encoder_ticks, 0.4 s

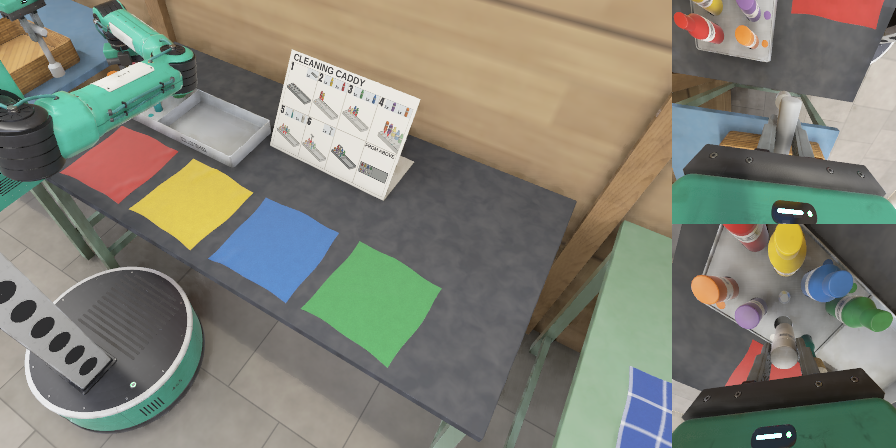R joints 78 -3 -88 73 -102 89 -149, 572 146 140, -1 0 -100, 71 -70 0, 35. L joints 80 75 -73 121 91 -98 -46, 468 388 269, 0 0 -100, -100 2 0, 21. Torso joints 686. Base. Camera -158 -1048 1008, 52 32 -79, 52 -85 0
2932,2014,1048,2877,884,3063,348,35,2960,2901,1215,3419,3088,936,1528,21,686,0,0,2048

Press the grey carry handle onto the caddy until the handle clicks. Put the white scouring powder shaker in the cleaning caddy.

2924,2013,1042,2870,877,3052,344,1,2960,2901,1216,3419,3088,936,1528,0,686,0,0,2048
